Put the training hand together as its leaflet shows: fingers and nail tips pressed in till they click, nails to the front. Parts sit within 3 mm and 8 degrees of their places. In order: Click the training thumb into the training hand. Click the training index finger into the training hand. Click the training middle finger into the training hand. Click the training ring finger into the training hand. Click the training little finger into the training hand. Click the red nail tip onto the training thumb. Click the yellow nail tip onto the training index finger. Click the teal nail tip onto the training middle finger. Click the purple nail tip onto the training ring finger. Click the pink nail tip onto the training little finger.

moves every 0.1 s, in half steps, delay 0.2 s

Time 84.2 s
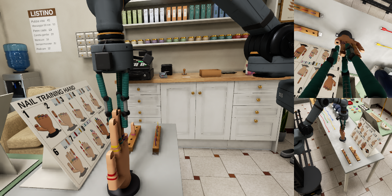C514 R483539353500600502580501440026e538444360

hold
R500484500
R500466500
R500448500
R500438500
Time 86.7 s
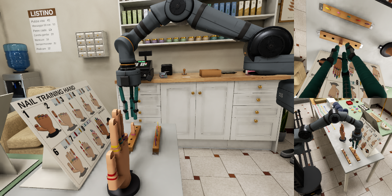C514 R484560422500600500580500440026e534461402

R500500500500500500500
hold
hold
R502512499
R504524498
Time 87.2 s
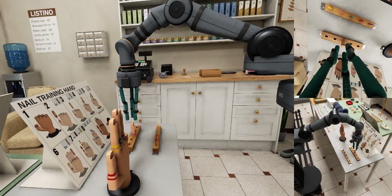C514 R484561423500600501580500441026e534462403

R502540499
R500548500
R500550500
R500544500
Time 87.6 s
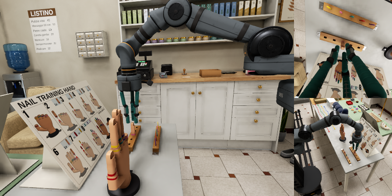C514 R485567423500600500580500441026e532466404

R500530500
R500516500498500501483
R500506500
R501504502
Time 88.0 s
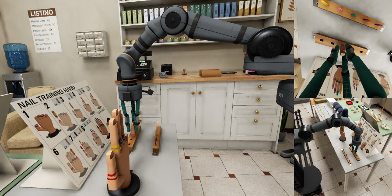C514 R484575423500600500580500441026e531470405

hold
R500502500
hold
hold
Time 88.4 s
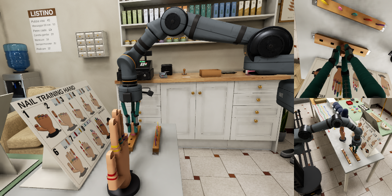C514 R484576423500600500580500441018e531470405

hold
hold
R500486500
R501468497
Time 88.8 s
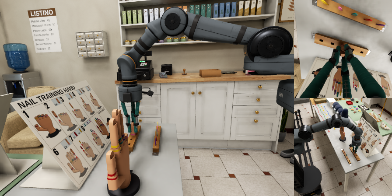C514 R484576423500600500580500441017e531470405

R501444486
R502430470
R499428448
R497436431
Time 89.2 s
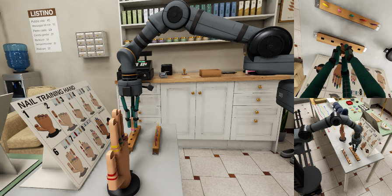C514 R485567421499600500580501440017e532466404

R498442420
R497446411
R498450403
R497454402
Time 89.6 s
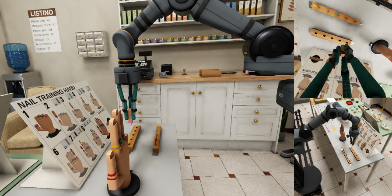C514 R484553406499600500580501441017e535454394

R497458402
R498460403
R499464405
R496468409
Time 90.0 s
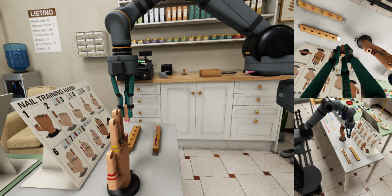C514 R484544385499600500580500440017e538446381

R497474418
R499484430
R499498451
R499508469500500500500
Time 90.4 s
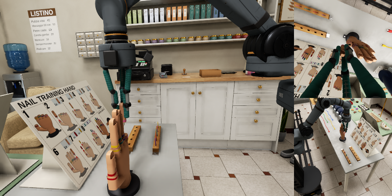C514 R484537366500600500580500441017e539443369

R499510485
hold
hold
hold
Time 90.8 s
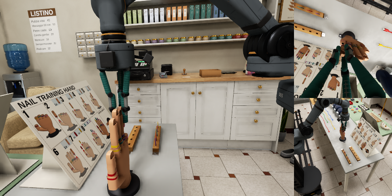C514 R483538360500600500580500440017e539443364

R501502502500502500500
R504506500503502501500
R504508500503502501500
R504508498
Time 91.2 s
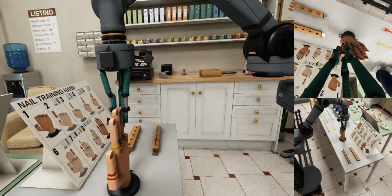C514 R484538360500600500580500440017e538443364

R503510501
R501510502
R500510500
R500510500
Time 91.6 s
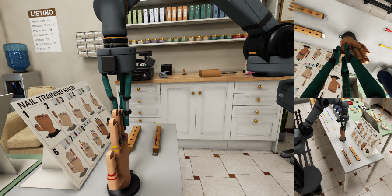C514 R484541360499600501579501439017e539443364

R500510500
R500510500
R500510500
R500510500
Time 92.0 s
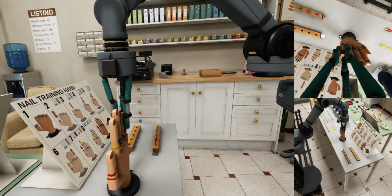C514 R484543360499600501580501439017e538444364

R500510500
R500510500
R500514500
R500518500
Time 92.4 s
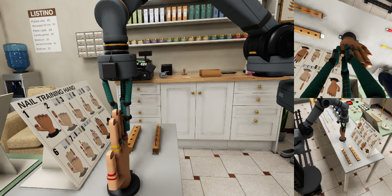C514 R484544360499600501580501439017e537444364

R500524500
R498502501500500500500
R500502500
hold
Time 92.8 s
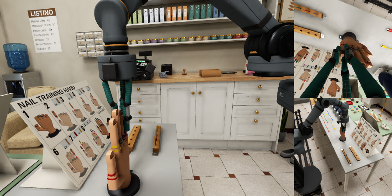C514 R484544360499600501580502439017e537445364

hold
hold
hold
R500498500
R502496499
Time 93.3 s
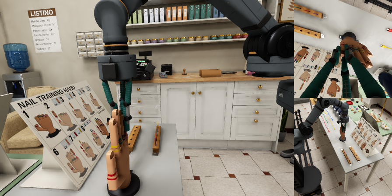C514 R484544360499600501580502439017e537445364

R502494499
hold
hold
R500498500500500500510
R500500500500500500508
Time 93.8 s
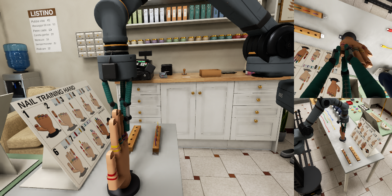C514 R484544360499600501580502439017e538444364

hold
R500502500
hold
hold
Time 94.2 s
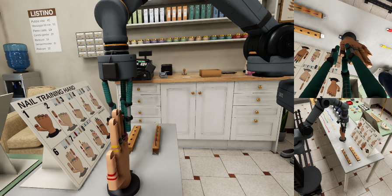C514 R484544360499600501580502439025e537444364

hold
hold
R500486500
R500466500
R500446500
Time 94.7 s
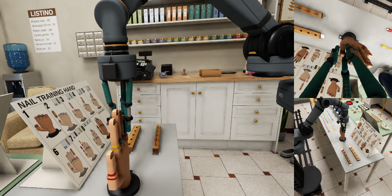C514 R484544360499600501580501439025e537444364

R501438502499504498500
R503448510499516498500
R508468523500528500500
R517492536500534500500
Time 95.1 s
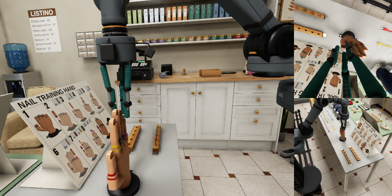C514 R484533360499600501578501437025e540441364

R526514548500534500500
R531534558499534498500
R537550564499534498500
R539562572500534500500
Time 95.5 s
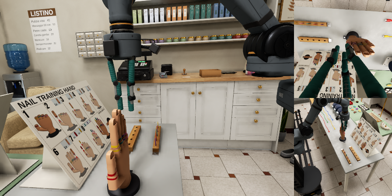C514 R489532368499600501560501420025e544438368

R542566575500534500500
R543568577500534500500
R542570575500534500500
R541570571500534500500
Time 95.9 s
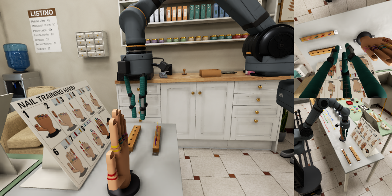C514 R497546384500600500537500407025e545438377

R538568570500534500500
R537562564500534500500
R532554555500534500500
R524538540500534500500
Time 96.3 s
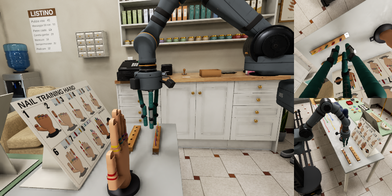C514 R506561400500600500512500401025e543443388

R515522524500532500500
R506510511501518502500
hold
R500500500502500499500
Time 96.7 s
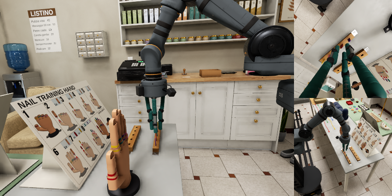C514 R510569408500600499488499401025e542447396

hold
R500500500500500500500
hold
hold
